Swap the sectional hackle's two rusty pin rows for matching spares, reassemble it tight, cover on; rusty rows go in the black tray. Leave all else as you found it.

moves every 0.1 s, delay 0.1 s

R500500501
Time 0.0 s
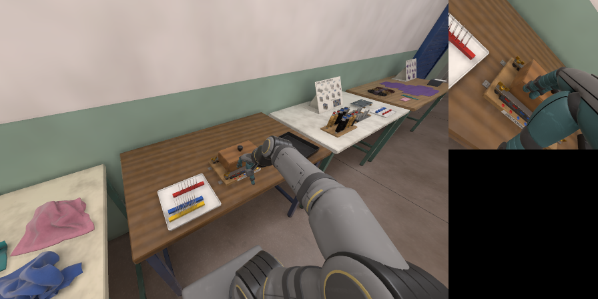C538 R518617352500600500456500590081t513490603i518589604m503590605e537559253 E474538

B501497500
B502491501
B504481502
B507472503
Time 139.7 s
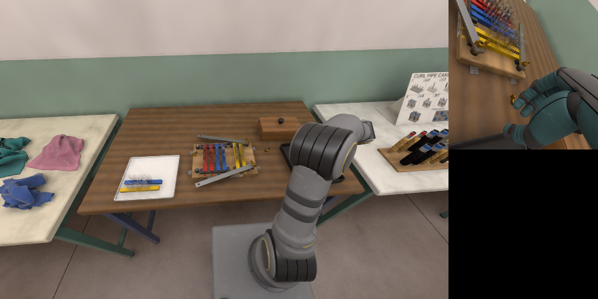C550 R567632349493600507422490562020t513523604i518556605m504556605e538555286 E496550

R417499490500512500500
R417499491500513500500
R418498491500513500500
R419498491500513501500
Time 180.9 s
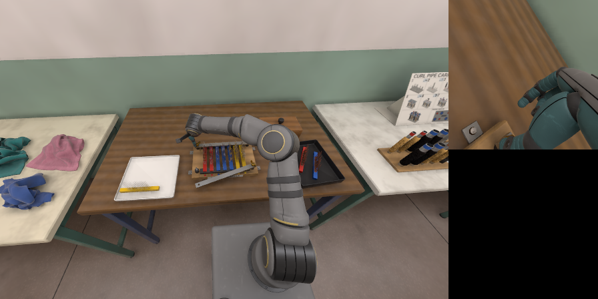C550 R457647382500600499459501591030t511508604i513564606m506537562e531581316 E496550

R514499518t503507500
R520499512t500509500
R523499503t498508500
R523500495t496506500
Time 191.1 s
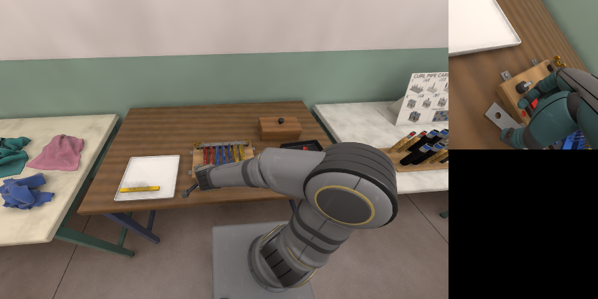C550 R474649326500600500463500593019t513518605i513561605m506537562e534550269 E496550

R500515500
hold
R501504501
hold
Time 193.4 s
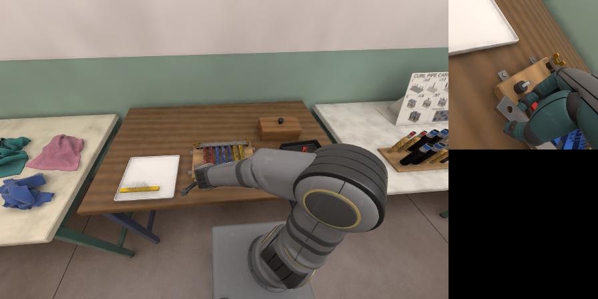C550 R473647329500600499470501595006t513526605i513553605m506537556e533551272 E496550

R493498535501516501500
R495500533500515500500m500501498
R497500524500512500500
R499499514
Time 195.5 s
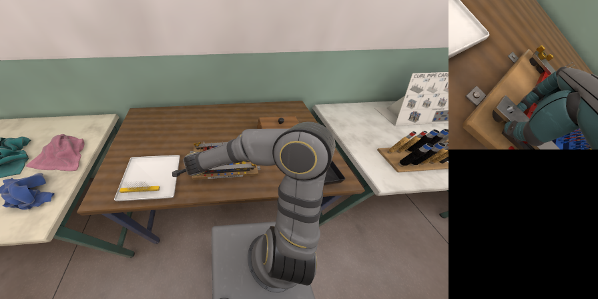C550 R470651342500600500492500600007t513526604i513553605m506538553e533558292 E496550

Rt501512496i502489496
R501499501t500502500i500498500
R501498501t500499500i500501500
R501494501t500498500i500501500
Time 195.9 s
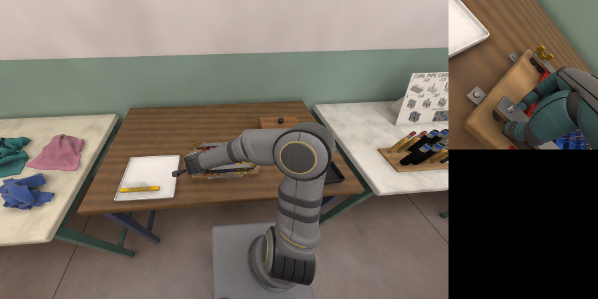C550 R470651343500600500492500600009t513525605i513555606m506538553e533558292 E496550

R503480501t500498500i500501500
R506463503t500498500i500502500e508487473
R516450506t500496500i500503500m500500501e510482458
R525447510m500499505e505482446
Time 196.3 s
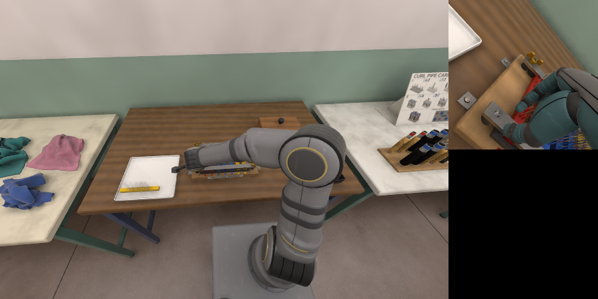C550 R472641343500600500492500600012t513523605i513557606m506538553e535554284 E496550

R534463514499498500500m500498506e506487455
R539481517499496499500m500499506e517495478
R543494519499494500500m499500505e534502499
R551497522500493500500e548508507
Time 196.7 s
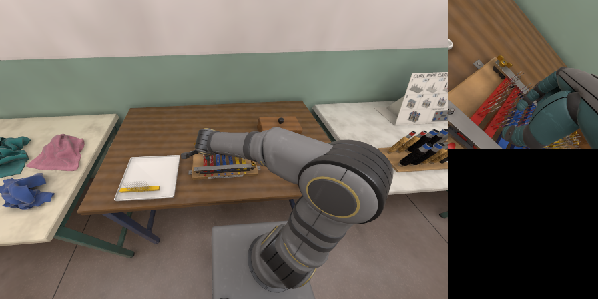C550 R484632348500600499488501599015t513520605i513558606m506536560e541551273 E496550

R558498524500492500500
R563499526500492500500m500500501
R563500527500491500500m500500501
R563500527500491500500
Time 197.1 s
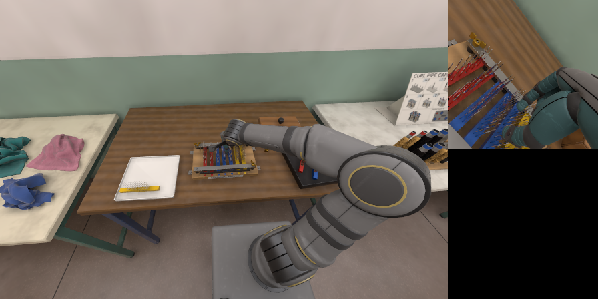C550 R504631357500600500478500598015t513520605i513559606m505536562e559556276 E496550

R563500527500491500500
R564500527500492500500
R564501527500492499500
R563501527500491499500e540539505
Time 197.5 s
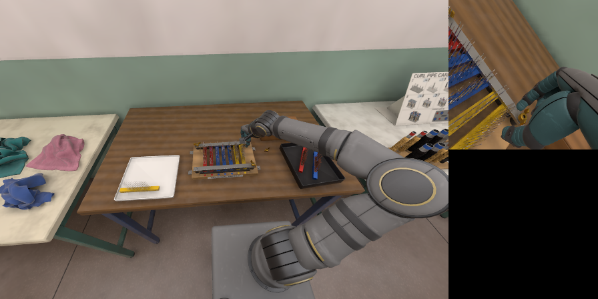C550 R525631366499600500468500595015t513520605i513559606m505536562e576567277 E496550

R561503526500491499500e536541506
R556513524500489500500
R549526521500487500500
R537541516500485500500
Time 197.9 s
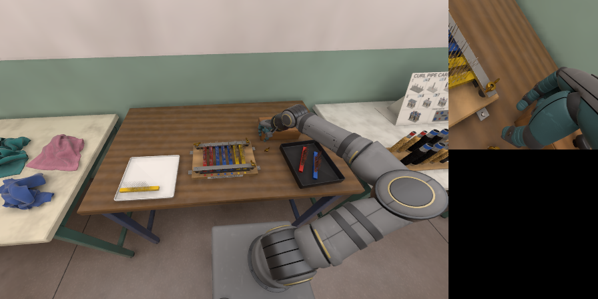C550 R545634374499600499457500590015t513520605i513559606m505536562e587582280 E496550

R526550512501485499500
R515549507501488499500
R508541503
R503525501
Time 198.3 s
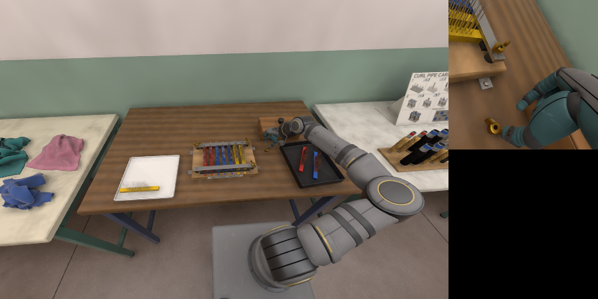C550 R552651378500600500444500583015t513520605i513559606m505536562e592594283 E496550

R500512500
R499503500500500500500
hold
hold
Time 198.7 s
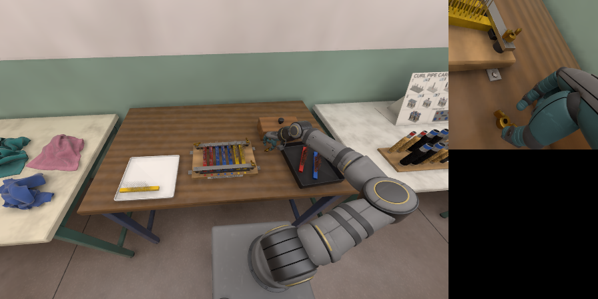C550 R552654378500600500444500583015t513520605i513559606m505536562e592595284 E496550

hold
hold
R500499501
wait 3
R500506500e502506501
R500512500
R500516500
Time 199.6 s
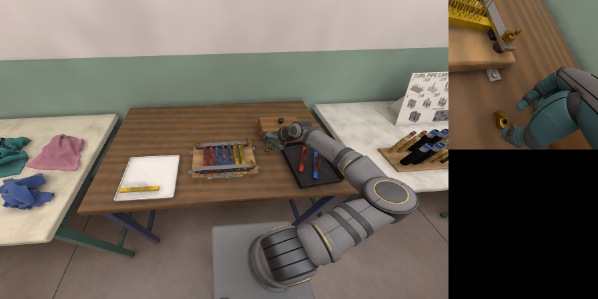C550 R552655378500600500444500583015t513520605i513559606m505536562e593596284 E496550

R500514500
R500509500
hold
hold
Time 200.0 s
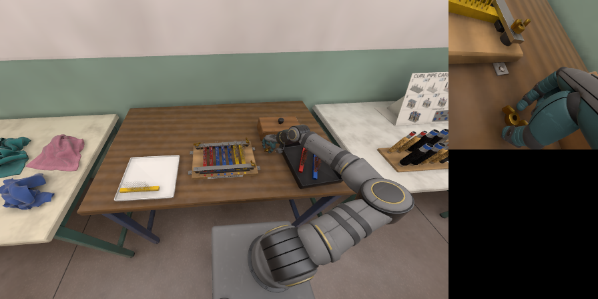C550 R552659378500600500444500583015t513520605i513559606m505536562e593598284 E496550

hold
Rt500503500i500497500
Rt500506500i500494500
hold
Rt500505500i500494500
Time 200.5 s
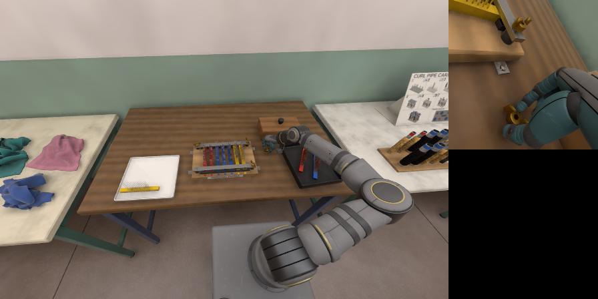C550 R553659378500600500444500583008t513524605i513554606m505536562e593598284 E496550

Rt500505500i500494500
Rt500505500i500494500
Rt500503499i500496499
Rt501507497i502492497m500500498
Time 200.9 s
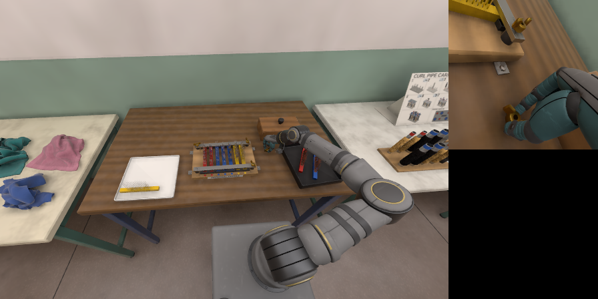C550 R553659378500600500444500583005t513526605i513551606m505536562e593598284 E496550

Rt501511496i502488495m500500497
Rt501510497i502491497
Rt500506498i500496498m500500497
R500495501t500505499i500497499
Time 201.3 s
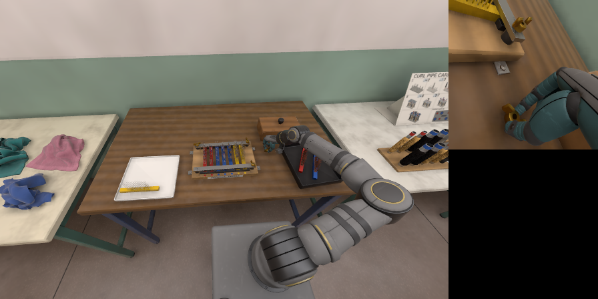C550 R553659378500600500444500583004t513527604i513550605m505537559e593598284 E496550

R500491500m500500497
R500491500t501504499
hold
hold
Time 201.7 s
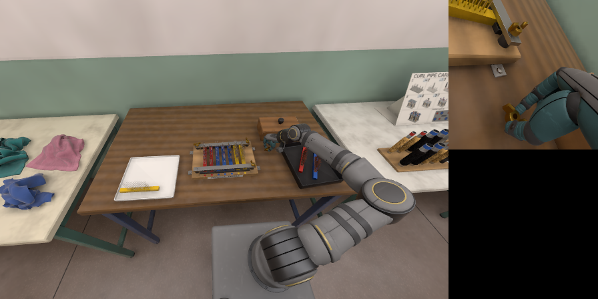C550 R553657378500600500444500583004t513527604i513551605m505537556e593597284 E496550

hold
hold
hold
Rt500504499
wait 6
R500485501
R500469501
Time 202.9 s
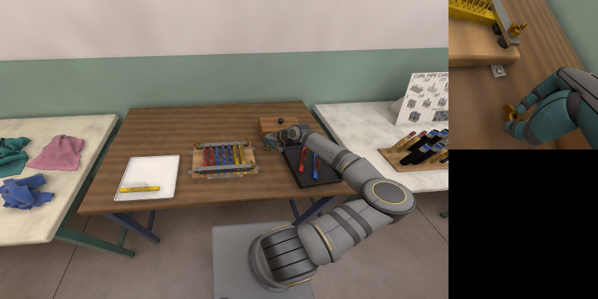C550 R552656378500600500444500583004t513527604i513551605m505537556e593596284 E496550

R500451501e496484495
R498443499e495482495
R489444496500501500500e493479495
R477452491
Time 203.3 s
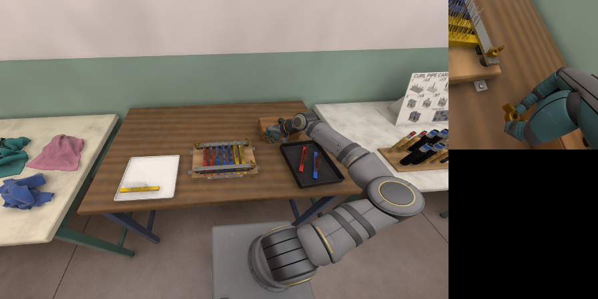C550 R552638377500600500444500583004t513527604i513551605m505537556e591590282 E496550

R461470484500502500500
R449486479499503500500
R441496476499504500500e484472495
R439499475500504500500
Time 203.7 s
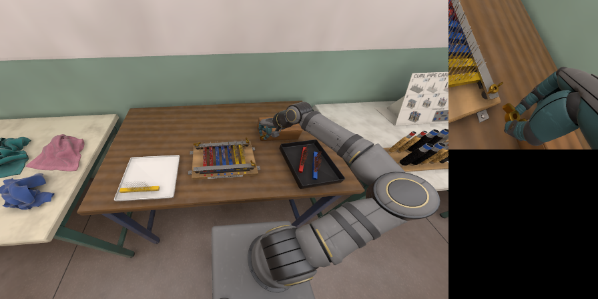C550 R536631371500600500447500585004t513527604i513551605m505537556e586580280 E496550

R438500475500503501500
R439501475500503501500
R439500476500503501500
R439500476500503500500e465470503
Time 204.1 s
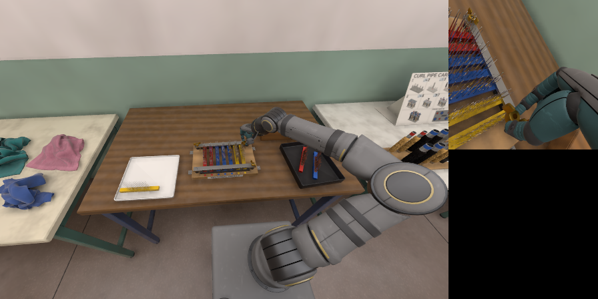C550 R515631362500600500450500587004t513527604i513551605m505537556e577569280 E496550

R439500475500503500500e462472504
R439500475500503500500
R439500475500504501500
R439499475500504501500
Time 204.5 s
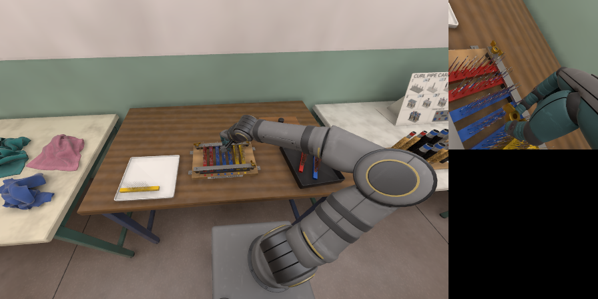C550 R494631354501600500454500589004t513527604i513551605m505537556e563560281 E496550

R439499476500503501500
R442500476500503500500
R449504479500503500500e456490500
R458510483
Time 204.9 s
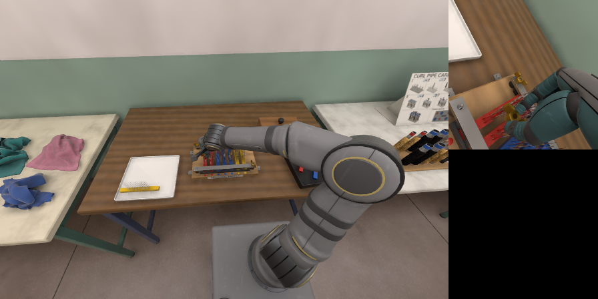C550 R474631345501600500457500590004t513527604i513551605m505537556e546554280 E496550

R474521490500501501500
R487530495
R496533498
R499529500
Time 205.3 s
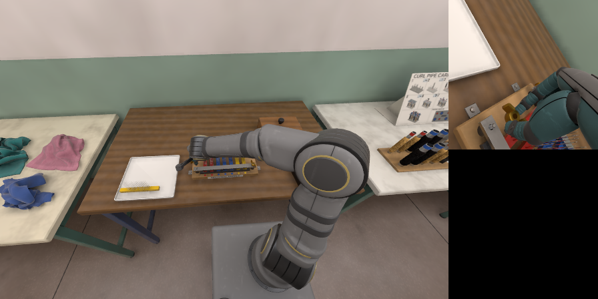C550 R467640343500600500458500591004t513527604i513551605m505537556e538554283 E496550

R501519500
hold
hold
hold
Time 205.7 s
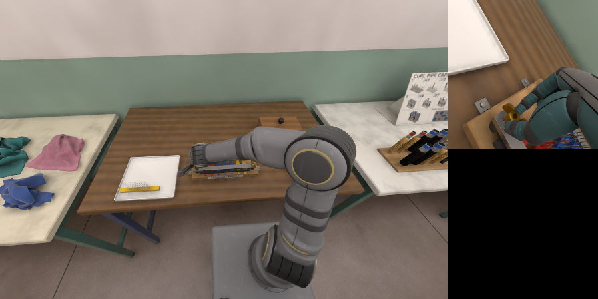C550 R467645342500600500458500591004t513527604i513551605m505537556e536555285 E496550

hold
hold
R501499501
hold
hold
R501499501
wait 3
R501501501
R502502501499500499500
R502503501
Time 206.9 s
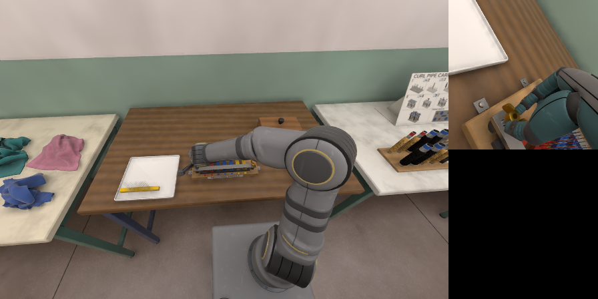C550 R467645343500600500458500591004t513527604i513551605m505537556e536555286 E496550

hold
R501502501
R501502500
R501503500
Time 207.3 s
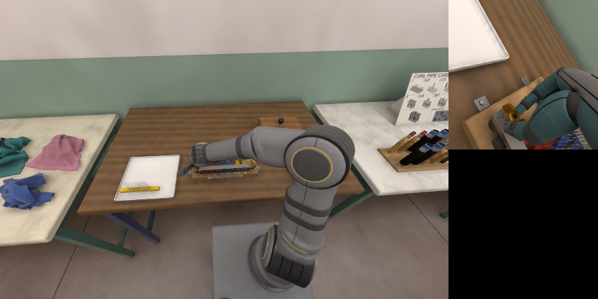C550 R467646343501600499458501591004t513527604i513551605m505537556e536555287 E496550

hold
R501502500
R500503501
hold
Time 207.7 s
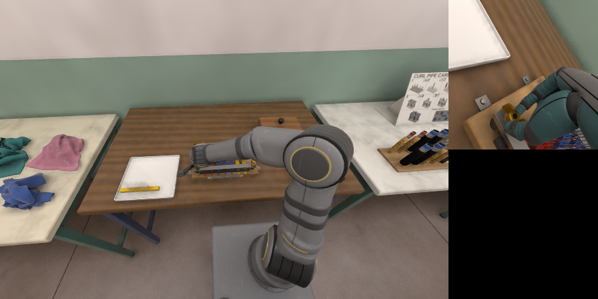C550 R467647343501600499458501591004t513527604i513551605m505537556e536555287 E496550

hold
R501500500
hold
hold
R500499501t500503499i500497499
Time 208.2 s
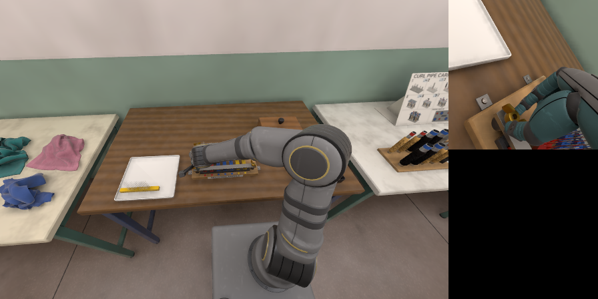C550 R467647343501600499458501591005t513526604i513551605m505537556e536556287 E496550

Rt500501500i500499500
R499499501t500499500i500501500
R498499501t500499500
R498498501t500498500i500502500
R497498501501500501500i500503500
R497498501t501495500i500507500m500500501
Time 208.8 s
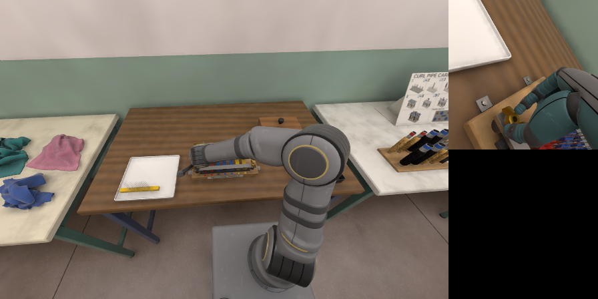C550 R466647343501600499458501591009t512523605i513552605m505537556e536556288 E496550

R497499502t501490499i500511500m500500502
Rt501490499
Rt500495500m500500502
Rt500499500m500500504
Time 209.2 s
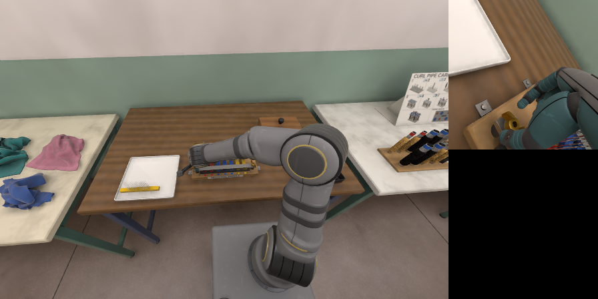C550 R465647344500600500458500591024t513513604i513563605m505537558e535556288 E496550

Rm500500504
Rt500501500
R499499500
R493499501
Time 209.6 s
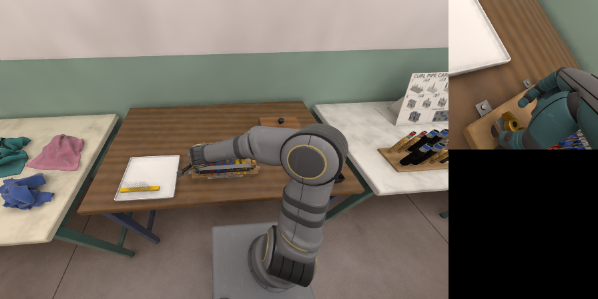C550 R465647344500600500458500591023t513514604i513563605m505537562e535556288 E496550

R486499503
R483500509
R485500515
R493500520
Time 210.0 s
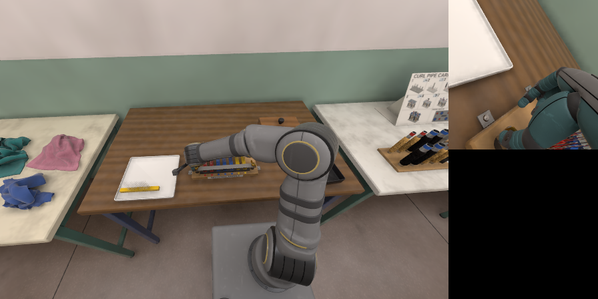C550 R460647346500600500458500591025t513513604i513563605m505537562e534559293 E496550

R500500522t500503500e503510516
R509500520e507506510
R516500517t499505500e510502503
R521500508t498505500e510497494
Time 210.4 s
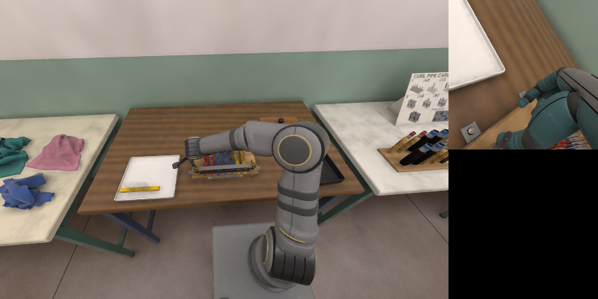C550 R462647352500600500458500591024t515513605i513563605m505537562e535561297 E496550

R524500501t497505500e510493488
R522500491
R517500485
R508500480t497498500
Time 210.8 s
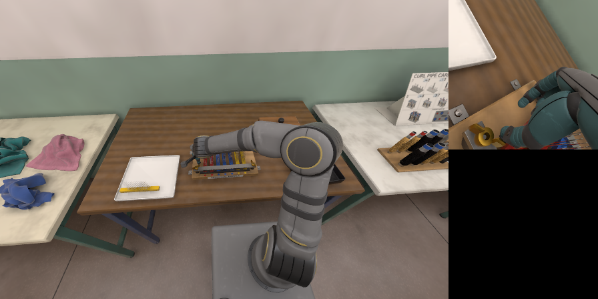C550 R468647351500600500458500591017t513520605i513563605m505537562e538558292 E496550

R500500478t497496500
R491500480t498494500
R484500485t500494500
R479500493t502494500
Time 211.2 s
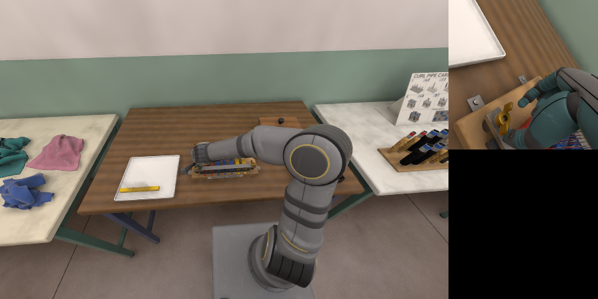C550 R467647344500600500458500591021t509517604i513563605m505537562e536556288 E496550

R478500502
R481500510t504497500
R486499517t505500500
R495499521t506502500
